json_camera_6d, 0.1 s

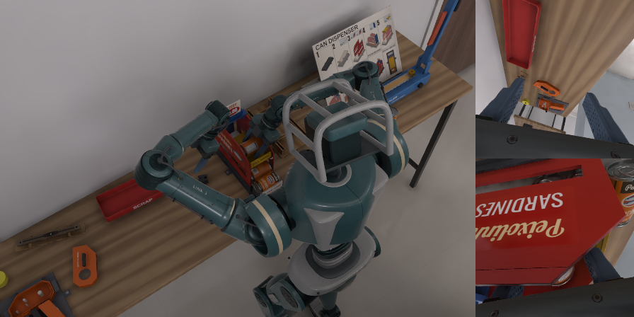R 51 -41 1764, -45 65 62, 57 74 -36, 64. L -153 2 1568, -45 65 61, 57 74 -37, 78. Base. Camera 1582, -4 -58 -82
{"right": {"position": [0.051, -0.041, 1.764], "rotation": [0.689, -0.185, 0.701, 0.567, 0.741, -0.361], "gripper": 0.064}, "left": {"position": [-0.153, 0.002, 1.568], "rotation": [0.691, -0.182, 0.699, 0.567, 0.736, -0.370], "gripper": 0.078}, "base": [0.000, 0.000, 0.000]}

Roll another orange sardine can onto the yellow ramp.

{"right": {"position": [0.052, -0.040, 1.764], "rotation": [0.689, -0.186, 0.700, 0.567, 0.740, -0.362], "gripper": 0.064}, "left": {"position": [-0.153, 0.002, 1.568], "rotation": [0.691, -0.182, 0.699, 0.567, 0.736, -0.370], "gripper": 0.078}, "base": [0.000, 0.000, 0.000]}
